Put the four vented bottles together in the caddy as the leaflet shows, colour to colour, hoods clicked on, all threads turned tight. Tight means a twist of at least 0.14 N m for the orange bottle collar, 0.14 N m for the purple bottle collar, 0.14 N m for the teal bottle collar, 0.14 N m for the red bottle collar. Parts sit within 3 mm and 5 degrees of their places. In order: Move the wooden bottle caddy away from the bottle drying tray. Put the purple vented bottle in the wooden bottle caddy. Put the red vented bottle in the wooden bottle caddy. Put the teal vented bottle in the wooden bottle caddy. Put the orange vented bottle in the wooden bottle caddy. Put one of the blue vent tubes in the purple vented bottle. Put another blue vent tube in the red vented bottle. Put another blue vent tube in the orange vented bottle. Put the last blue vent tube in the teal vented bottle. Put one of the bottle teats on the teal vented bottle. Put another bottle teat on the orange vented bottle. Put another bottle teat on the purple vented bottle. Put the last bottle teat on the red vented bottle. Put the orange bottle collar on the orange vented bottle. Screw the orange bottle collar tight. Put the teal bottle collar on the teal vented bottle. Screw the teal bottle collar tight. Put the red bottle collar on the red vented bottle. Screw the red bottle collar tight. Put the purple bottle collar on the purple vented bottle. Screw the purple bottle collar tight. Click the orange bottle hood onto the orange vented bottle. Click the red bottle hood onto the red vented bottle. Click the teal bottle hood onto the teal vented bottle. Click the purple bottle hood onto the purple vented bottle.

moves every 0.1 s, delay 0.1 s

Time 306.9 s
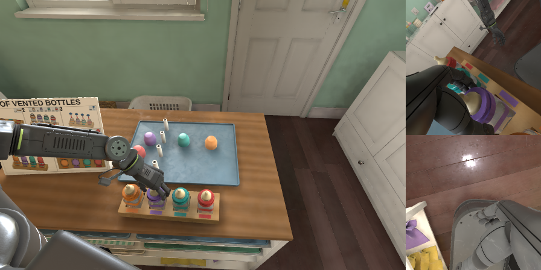C549 R568744233455556570521583448081t513490603i518589604m503590605r489590602l476588586e577627203 L462653320498600500401498515057t513496604i520427605m506427605r492466553l482467547e391562297 E522548

L502498499501459498500r500500502l500500501
L502498498500463498500e490501483
L502498498500465498500l501500501
L501498498500465499500l501500502
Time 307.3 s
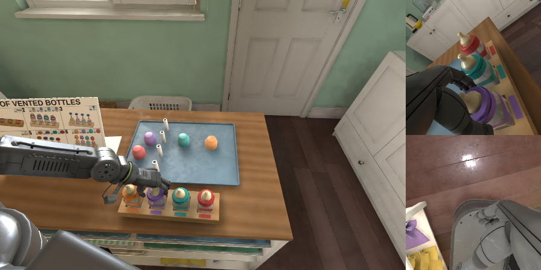C549 R568743233455556570521583448081t513490603i518589604m503590605r489590602l476588586e577626202 L462653319499600499404498470056t513495604i520426605m505426605r492466555l482467548e388562291 E522548

L501498499501465499500
L501498501502467499500
L501498502502477498500
L501498501
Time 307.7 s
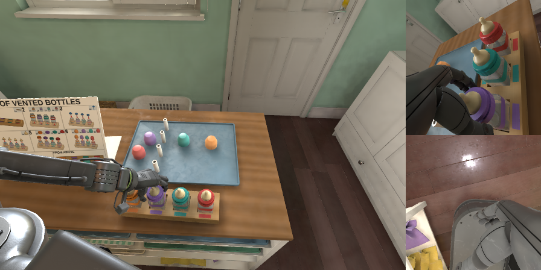C549 R568743234455556570521583448081t513490603i518589604m503590605r489590602l476588586e578626203 L462653319499600500421499438056t513495604i520426605m505426605r492466555l482467549e387563290 E522548

hold
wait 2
Lt500499500i500501500r500500501
Lt500493500i500507500m500506500
Lt500488500i500512500m500512500
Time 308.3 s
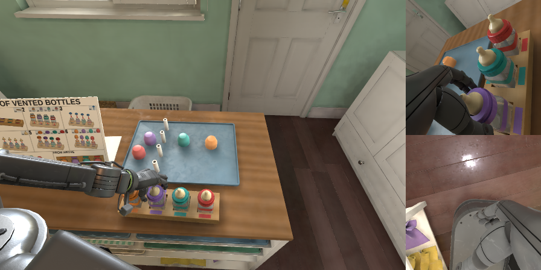C549 R568743233455556570521583448081t513490603i518589604m503590605r489590602l476588586e578626202 L462652320500600500423500436055t513495604i520427605m505426605r492466555l482467550e387563289 E522548

Lt500489500m500512500
Lt501493500i500502500m500501500r500500499
L500501499t501482498i499505500m500503499r500500497l500500498
Lt502473495i499509499m499508498
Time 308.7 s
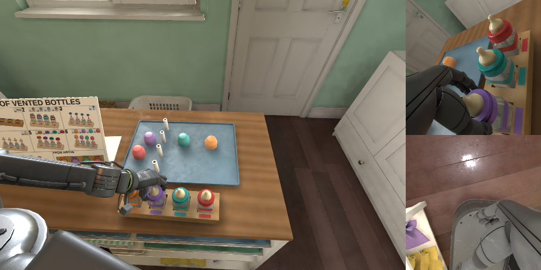C549 R568743233455556570521583448081t513490603i518589604m503590605r489590602l476588586e577626202 L462652320500600500423500436049t512492605i520431605m506430606r492466555l482467550e387563289 E522548

L500502499t502475496i499511499m499510498
Lt502475495i499515498m500513497r500500498l500500498
Lm500513497r500500498
Lr500500498l501500498
L499502499499514501500i498514498r500500498l501499498
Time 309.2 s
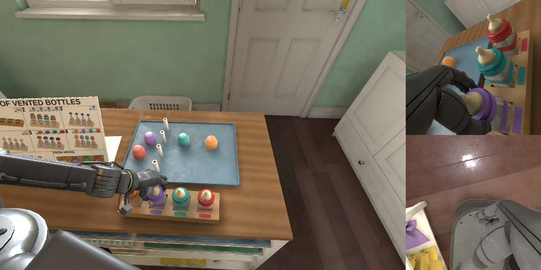C549 R568743234455556570521583448081t513490603i518589604m503590605r489590602l476588586e577626203 L462653320500600500423500436047t513490605i520431605m505430605r492466552l482467546e387563290 E522548

L499502501498530500500
L494504509497538503500r500500498l500500498
L491505507492543504500
L499499497490556499500
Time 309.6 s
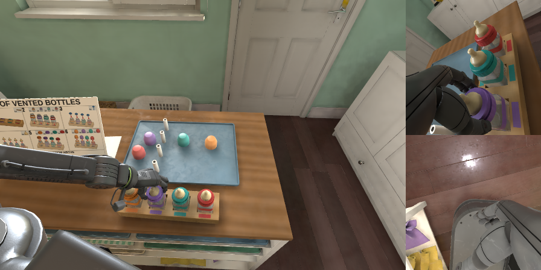C549 R568743234455555570521583448081t513490603i518589604m503590605r489590602l476588586e577626203 L461653321497600498407496462047t515489605i520430605m505430605r492466549l483466544e388562292 E522548

L503499495499581496500t498476495i499515499r499499499l500499499
L505499497503590491500
L505501499503586491500
L505502498500577495500t502475495i498513499m501512499r500499499l500499499
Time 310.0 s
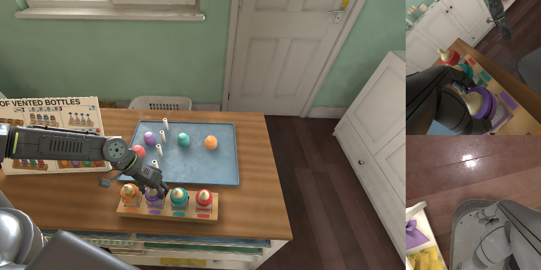C549 R568743233455556570521583448081t513490603i518589604m503590605r489590602l476588586e578626202 L461653320497600499411497545046t514489605i521430605m505430605r491465548l482465543e396564302 E522548

L504502498499572498500
L503501498499570500500
L502501499499570500500
L501501499499570500500
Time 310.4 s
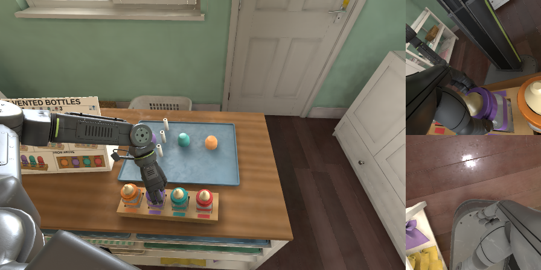C549 R568743233455556570521583448081t513490603i518589604m503590605r489590602l476588586e577626202 L462653319500600501474499596047t516490605i520431605m505431605r492465547l482465542e408568313 E522548

L501501499499570501500
L501500499500556501500
L501500500500534501500t501474495m500510498r500499499
hold
